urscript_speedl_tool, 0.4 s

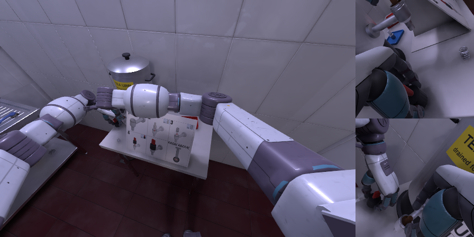R -345 520 518, -3 100 7, -23 -8 97, 17, tips 22 33 153, 23 85 155, 8 55 93. L -462 683 581, -1 100 0, -100 -1 -6, 32, tips 21 -31 153, 34 -84 154, 9 -84 154. Base. Camera 722, 0 74 68, 100 0 0

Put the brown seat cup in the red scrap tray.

speedl(in_tool([0.001, -0.001, 0.023, 0.00, 0.00, 0.00]), a=5) # right
rq_move(218) # right
set_thumb([0.000, 0.000, 0.000]) # right
set_index([0.000, 0.000, 0.000]) # right
set_middle([0.000, 0.000, 0.000]) # right
speedl(in_tool([0.000, 0.000, 0.000, 0.00, 0.00, 0.00]), a=5) # left
rq_move(219) # left
set_thumb([0.000, 0.000, 0.000]) # left
set_index([0.000, 0.000, 0.000]) # left
set_middle([0.000, 0.000, 0.000]) # left
set_base([0.000, 0.000, 0.000])
